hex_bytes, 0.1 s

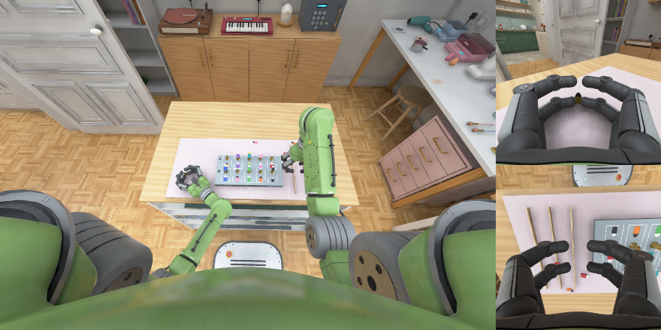R 194 632 333, 0 100 -8, -100 0 2, 23, tips 19 -20 131, 18 19 130, -18 20 130, -18 -20 130. L -287 704 355, -73 7 68, 68 0 73, 6, tips 18 12 130, 18 -10 129, -18 -11 131, -18 11 131. Base. Camera 744, 0 87 48, 100 0 0

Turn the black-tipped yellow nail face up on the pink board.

800800800800800800D0F8008008008008008008008008008008008007FF8017F17FE7F3803F4D800800800800800800800800800800800800800800800
